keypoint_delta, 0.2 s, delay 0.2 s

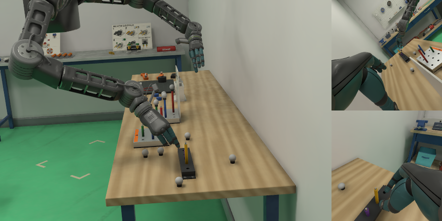R 2 488 1364, 49 85 17, 31 1 -95, 11, tips 15 29 124, 15 66 125, 6 43 74, -10 40 66. L 119 342 1937, 8 93 -35, 3 34 94, 96, tips 15 12 123, 21 -106 124, 4 -106 125, -13 -107 122. Camera 585, -2 27 96, 100 6 0

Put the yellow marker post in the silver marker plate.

R508508493506500492501500500t500499501i500500500m500500500r500500499 L500500500
